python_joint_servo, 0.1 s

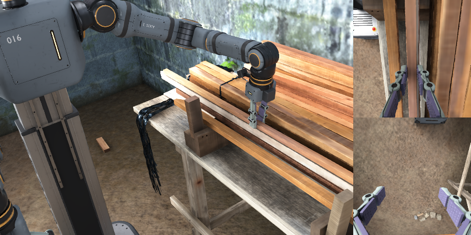R joints 55 0 59 0 -115 0, 641 -215 265, 0 0 -100, 0 100 0, 106. L joints 3 63 86 62 -101 -4, 392 531 166, -17 0 -99, 0 100 0, 19. Torso joints 760. Camera 1232 -156 836, -78 38 -50, 51 85 -14
right.servo_j([0.968, 0.001, 1.033, 0.000, -2.000, -0.001])
right.gripper.move(0.106)
left.servo_j([0.058, 1.101, 1.498, 1.087, -1.765, -0.066])
left.gripper.move(0.019)
torso.move(0.760)

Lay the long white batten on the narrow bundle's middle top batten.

right.servo_j([0.966, 0.003, 1.036, 0.001, -2.001, -0.002])
left.servo_j([0.033, 1.133, 1.595, 1.136, -1.784, 0.021])
left.gripper.move(0.000)
